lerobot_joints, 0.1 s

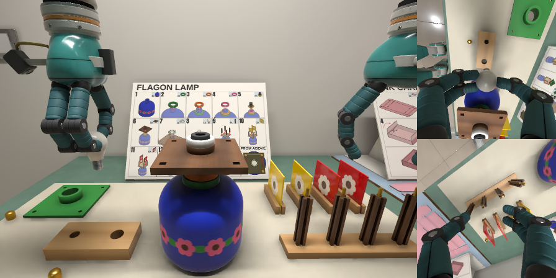R joints 91 74 -71 109 95 -86 -8, 463 -249 184, 0 0 -100, 46 89 0, 58, tips 0 -38 146, 12 36 147, -12 37 146. L joints 94 61 -69 104 -87 90 68, 478 167 185, 0 0 -100, 100 8 0, 25, tips 0 23 129, 12 -19 130, -12 -19 131. Torso joints 454. Base. Head 0 17. Camera 200 0 283, 96 0 -30, 0 -100 0
{"right_j1.pos": 91.3, "right_j2.pos": 74.3, "right_j3.pos": -70.7, "right_j4.pos": 108.8, "right_j5.pos": 95.2, "right_j6.pos": -85.9, "right_j7.pos": -7.6, "right_grip.pos": 46, "right_thumb_x.pos": 0.0, "right_thumb_y.pos": -38.0, "right_thumb_z.pos": 145.5, "right_index_x.pos": 11.5, "right_index_y.pos": 36.5, "right_index_z.pos": 146.5, "right_middle_x.pos": -11.5, "right_middle_y.pos": 36.9, "right_middle_z.pos": 146.4, "left_j1.pos": 93.9, "left_j2.pos": 60.5, "left_j3.pos": -69.4, "left_j4.pos": 103.6, "left_j5.pos": -87.1, "left_j6.pos": 89.9, "left_j7.pos": 68.1, "left_grip.pos": 20, "left_thumb_x.pos": 0.0, "left_thumb_y.pos": 22.7, "left_thumb_z.pos": 129.4, "left_index_x.pos": 11.5, "left_index_y.pos": -19.3, "left_index_z.pos": 130.4, "left_middle_x.pos": -11.5, "left_middle_y.pos": -19.3, "left_middle_z.pos": 130.7, "t1.pos": 453.9, "forward.pos": 0.0, "left.pos": 0.0, "turn_left.pos": 0.0, "pan.pos": 0.0, "tilt.pos": 17.2}

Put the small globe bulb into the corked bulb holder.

{"right_j1.pos": 91.3, "right_j2.pos": 74.3, "right_j3.pos": -70.7, "right_j4.pos": 108.8, "right_j5.pos": 95.2, "right_j6.pos": -85.9, "right_j7.pos": -7.6, "right_grip.pos": 46, "right_thumb_x.pos": 0.0, "right_thumb_y.pos": -37.6, "right_thumb_z.pos": 145.6, "right_index_x.pos": 11.5, "right_index_y.pos": 36.2, "right_index_z.pos": 146.6, "right_middle_x.pos": -11.5, "right_middle_y.pos": 37.3, "right_middle_z.pos": 146.5, "left_j1.pos": 98.8, "left_j2.pos": 54.5, "left_j3.pos": -68.8, "left_j4.pos": 99.3, "left_j5.pos": -84.9, "left_j6.pos": 93.0, "left_j7.pos": 96.6, "left_grip.pos": 8, "left_thumb_x.pos": 0.0, "left_thumb_y.pos": 16.9, "left_thumb_z.pos": 127.1, "left_index_x.pos": 11.5, "left_index_y.pos": -15.0, "left_index_z.pos": 128.9, "left_middle_x.pos": -11.5, "left_middle_y.pos": -13.8, "left_middle_z.pos": 128.6, "t1.pos": 453.9, "forward.pos": -0.1, "left.pos": 0.2, "turn_left.pos": 0.0, "pan.pos": 0.0, "tilt.pos": 17.2}
